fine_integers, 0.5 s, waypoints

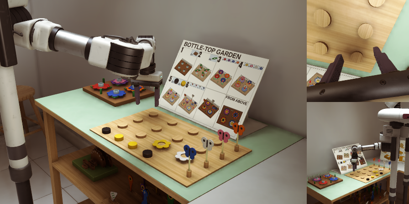R 677 -156 76, 2 -1 -100, -32 95 -2, 65. Base. Camera -360 -993 601, 73 57 -37, 61 -79 0
67703,-15557,7552,-5125,30860,-223,6534,0,0,0

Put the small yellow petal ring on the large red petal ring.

54386,-31355,7410,-5388,30952,-237,6534,-7,-11,0
